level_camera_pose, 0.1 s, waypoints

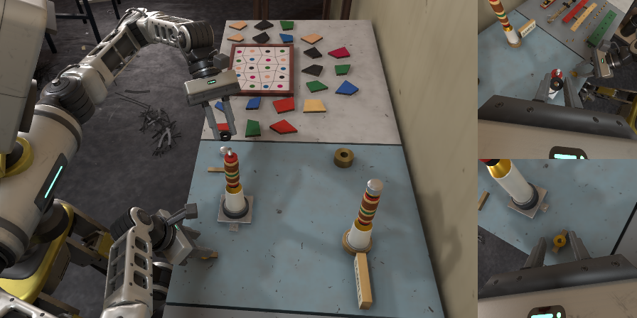R -128 791 471, 48 82 31, 55 0 -83, 45. L -62 601 628, 25 71 -66, -94 0 -35, 25. Base. Camera 848, -4 74 67, 100 5 0
R468698368548582531555500417045 L484650407525571434406500465025 B500500500

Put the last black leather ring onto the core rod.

R468699368548582532556500417045 L485650406524572435406500465000
